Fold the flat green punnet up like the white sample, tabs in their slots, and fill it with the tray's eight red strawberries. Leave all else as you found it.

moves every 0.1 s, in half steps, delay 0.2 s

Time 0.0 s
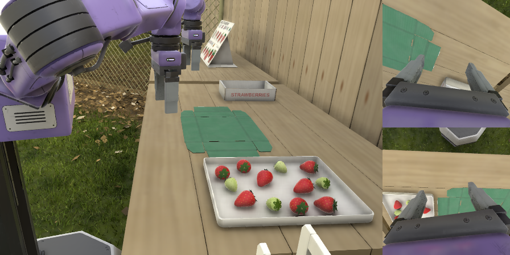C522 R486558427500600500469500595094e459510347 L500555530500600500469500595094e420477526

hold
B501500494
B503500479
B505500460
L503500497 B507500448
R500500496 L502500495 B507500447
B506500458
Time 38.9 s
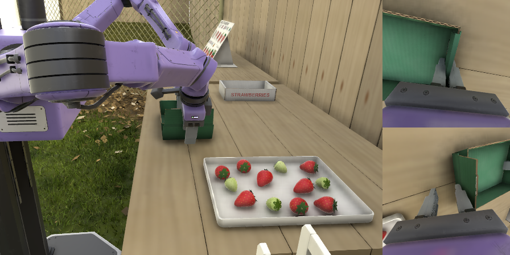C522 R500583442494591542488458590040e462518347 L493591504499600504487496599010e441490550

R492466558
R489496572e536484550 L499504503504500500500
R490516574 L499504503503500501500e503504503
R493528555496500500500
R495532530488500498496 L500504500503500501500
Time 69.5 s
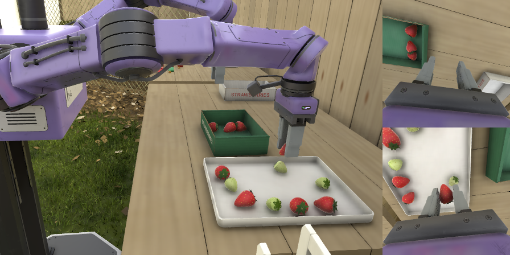C522 R553575410500600499487501599030e477514374 L523559498500600500486500599050e450493539

R437492670501500502509e508476575
R438498672e507482584
R440504671502500499497e507488593
R450506643502500499509e505494583
R467504590e501496554
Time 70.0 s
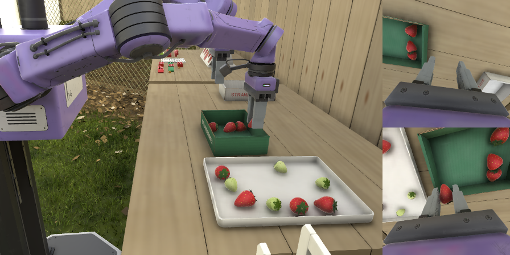C522 R541574444500600499487501599030e479510389 L523559498500600500486500599050e450493539

Re501500523
R494500511
hold
R500500500
hold
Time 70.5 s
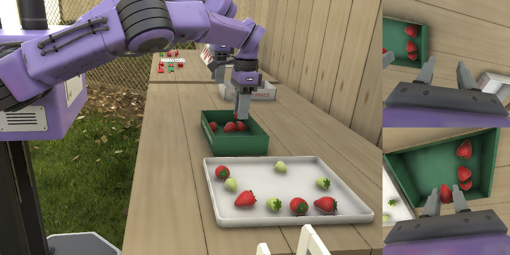C522 R537574456500600500487500599030e479509396 L523559498500600500486500599050e450493539

hold
hold
R504528498500498500500
R504556500
R504576500
R503578501
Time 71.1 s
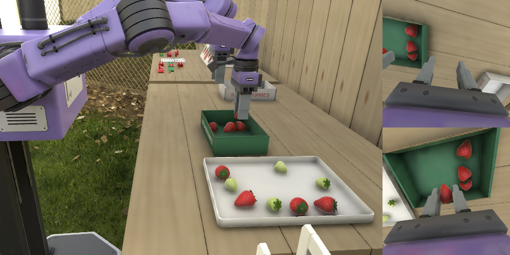C522 R537576456500600500486500599030e480511396 L522559498500600500486500599050e450493539

R502562499
R500544500e508524499
R500524500
R498512501500500500511
hold
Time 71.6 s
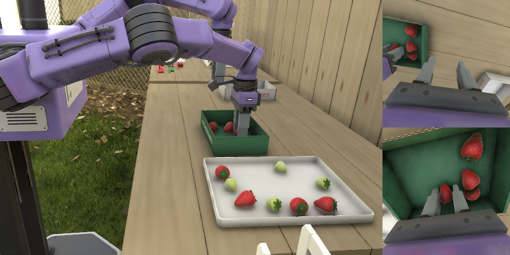C522 R538589456500600500486500599030e482516396 L523559498500600500486500599050e450493539

R499492498
R500446496
R498398486500500500505
R495396441e477448447
R486424391e473458401
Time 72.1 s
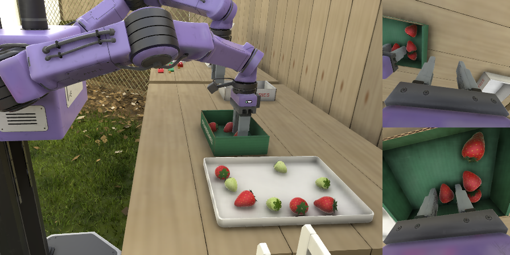C522 R538586455500600500486500599046e481513395 L523559498500600500486500599050e450493539

R483464348e467474366
R482486330e459488357
R481498323e451500358
R479502322e442508364
R477502323e437516372
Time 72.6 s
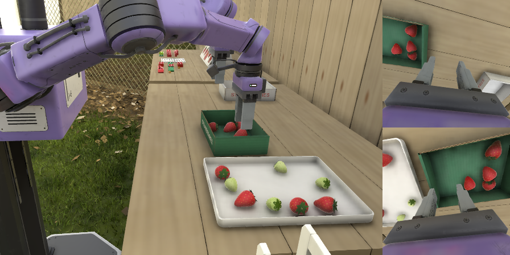C522 R535574432501600500486500599046e473507372 L523559498500600500486500599050e450493539

R478504320e432524381
R478504320e430532391
R480508324e428538402
R480526341e437544418
R483542368e447544436
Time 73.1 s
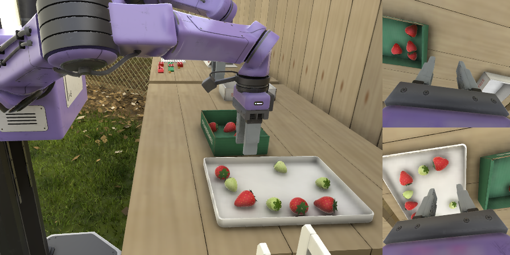C522 R531574396501600500486500599046e460512348 L523559498500600500486500599050e450493539

R488540411e468536459
R493526453
hold
hold
hold
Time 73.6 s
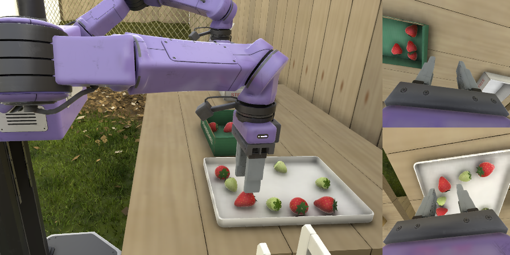C522 R528580375500600500486500599046e453518339 L523559498500600500486500599050e450493539

hold
R498510496500482500500
R496520495501466502500
R497534497501466502500
R497544499500478500497
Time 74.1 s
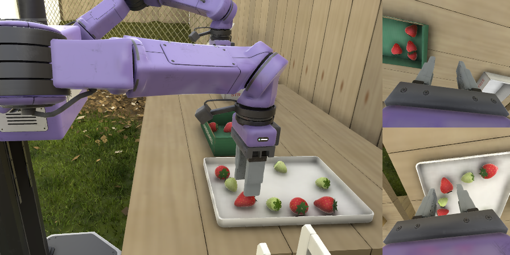C522 R528581375500600500479500598046e452519339 L523559498500600500486500599050e450493539

R499546498500492500496
R500540500
R500526500500500500497
R498514501
R498506501500500500497
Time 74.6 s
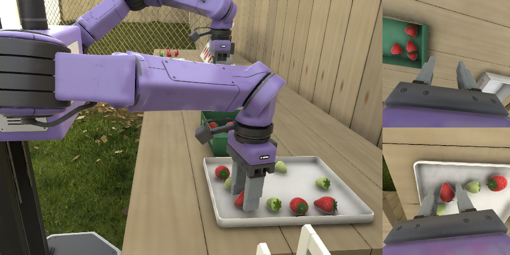C522 R528589374499600500470500595039e453521339 L523559498500600500486500599050e450493539

hold
R500500500500500500497
hold
R500500500500500500497
hold
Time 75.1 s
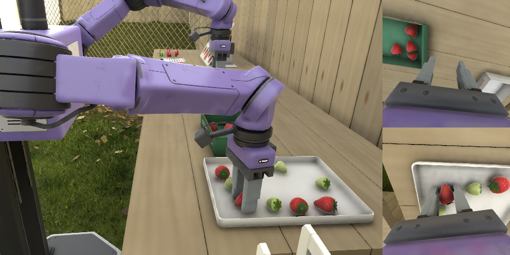C522 R528590374499600500470500595033e453521339 L523559498500600500486500599050e450493539

hold
R500494500
R500462504
R499426513
R499414548500504500500e507468517
R496424588500506500500e525462533
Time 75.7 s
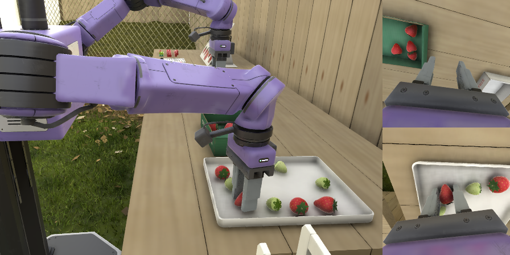C522 R528587375499600500470500595031e453520339 L523559498500600500486500599050e450493539

R496450628500510500500
R497470651500512500500
R495484663500514500500e559454582
R495490667500514500500e559458592
R494492670500514500500e557464599
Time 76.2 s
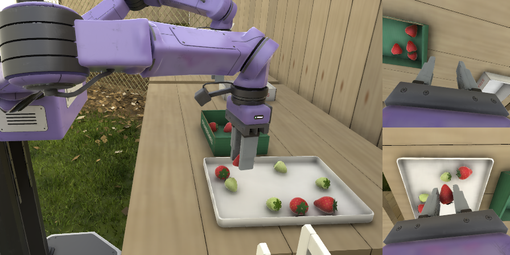C522 R527575395500600500475500597031e461511349 L523559498500600500486500599050e450493539

R494494670500514500500e555468609
R494494670502512499500e551474615
R494496670502510499500e545482622
R494500670e541490628
R494504661e534500627
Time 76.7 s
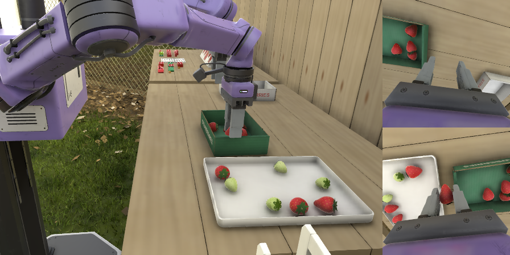C522 R527573429499600499484501599031e472504371 L523559498500600500486500599050e450493539

R495506617
R498504566
hold
hold
hold
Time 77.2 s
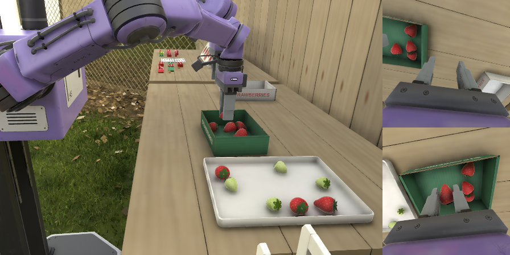C522 R526574454499600499486501599031e476504388 L523559499500600500486500599050e450493539

hold
R496530502502500499500
R494558502
R494580501
R496580500e515532500
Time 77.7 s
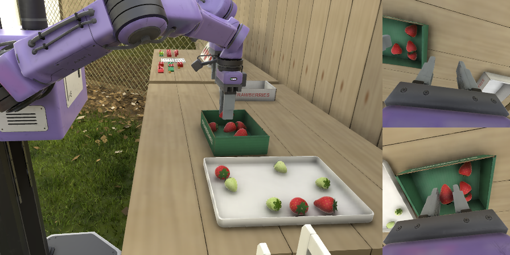C522 R526576454500600500486500599031e477505388 L523559499500600500486500599050e450493539

R498562501e513528501
R500542500
R500524500
R500514500500500500511
hold
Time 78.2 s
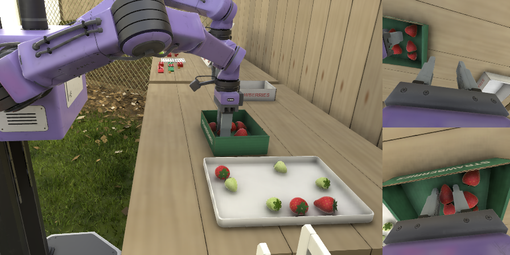C522 R525589454500600500486500599031e479510388 L523559498500600500486500599050e450493539

hold
hold
R499490498
R498442496
R497396484500504500507e476454480
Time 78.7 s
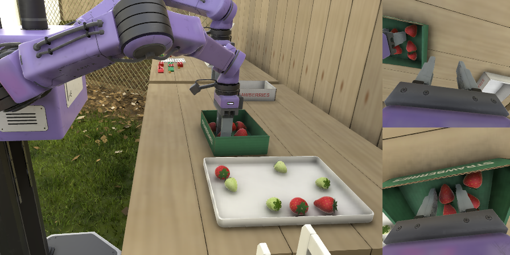C522 R525590454500600500486500599042e479511388 L523559498500600500486500599050e450493539

R493394438500518500500e464448441
R486428384500532500500e453458400
R483468342500544500500e446474373
R481490321500550500500e438488363
R479500318501552502500e430500365
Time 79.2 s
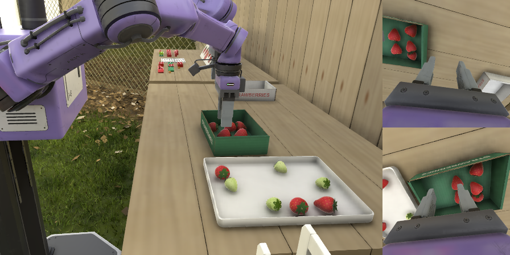C522 R524574440501600501500499600049e472502376 L522559499500600500486500599050e450493539

R476508321499550503500e426512373
R479526337499546503500e432524390
R481544363499538503500e445534411
R488542410498526501500
R492528451
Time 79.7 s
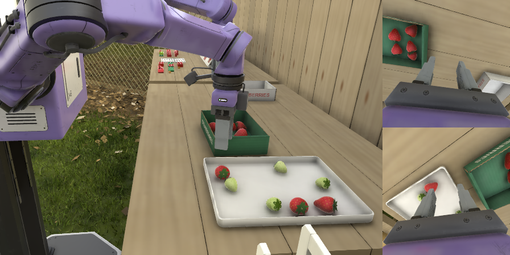C522 R520577406500600501533499595049e458505351 L522559498500600500486500599050e450493539

hold
hold
hold
hold
hold
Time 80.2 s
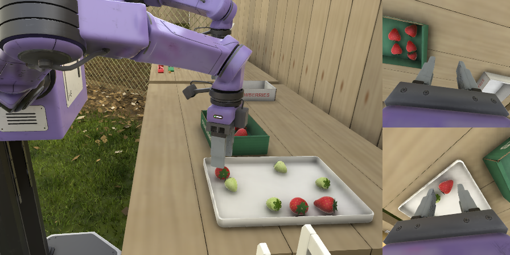C522 R519580400500600500538500592049e456507347 L523559499500600500486500599050e450493539

R501500502500474500500
R499500503500448500500
R499500503500428500500
R499500503500420500500e505522491
R500498504500418500500
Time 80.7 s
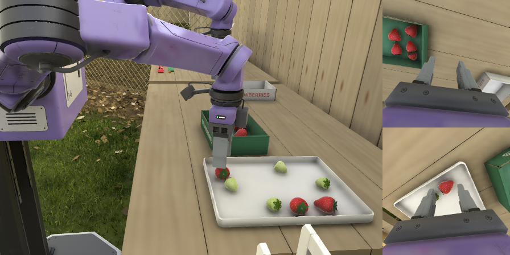C522 R519580400500600500517500598049e456508347 L523559498500600500486500599050e450493539

R500498504499420503500
R499498503500442500500
hold
R500500500500488500500
R500500500
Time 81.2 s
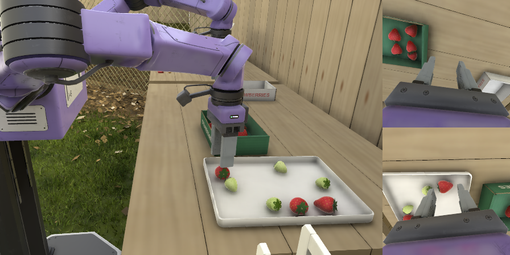C522 R519580401500600500471500596049e457511346 L523559498500600500486500599050e450493539

hold
hold
R498522501
R498542501500500500497e508518499
R497554499e510524498
R500552500500500500497
